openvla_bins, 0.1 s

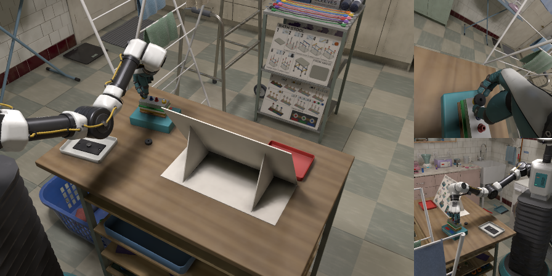R -242 -175 1535, 0 76 65, -53 -55 65, 27, tips 18 26 124, 24 67 125, 6 68 124, -10 39 59, -22 39 53. Base. Camera 993, -1 -76 -65

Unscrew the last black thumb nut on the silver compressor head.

127 128 127 128 128 128 69 128 128 128 128 128 128 128 128 128 128 128 128 128 128 128 128 128 128
